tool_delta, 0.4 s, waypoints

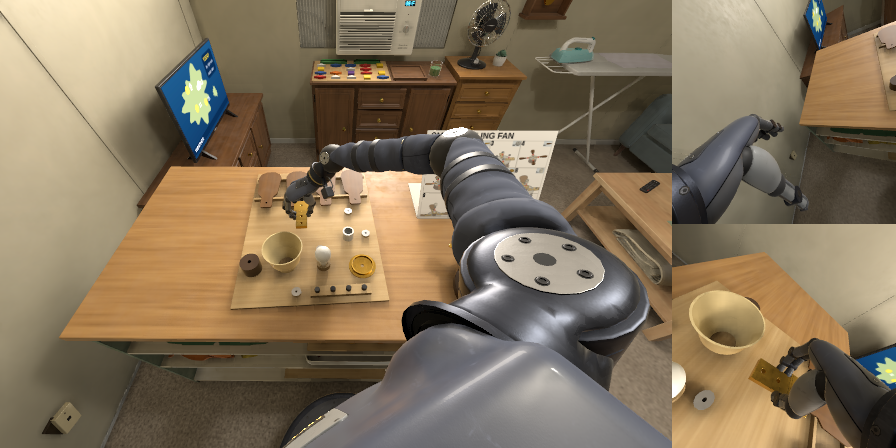R -110 609 544, 0 100 0, -100 0 -6, 28, tips 15 25 124, 24 67 125, 7 68 125, -10 43 56, -22 42 51. L -466 285 -36, 0 100 0, 64 0 -77, 96, tips 15 12 123, 21 -106 124, 4 -106 125, -13 -107 122, -28 -104 102. Base. Head -40 50. Camera 716, 0 77 64, 100 0 0

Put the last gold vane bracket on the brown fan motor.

R553384457499501551485t504536485i497480493m499482493r500500500l500500500 L500500500 B500500500 E500500
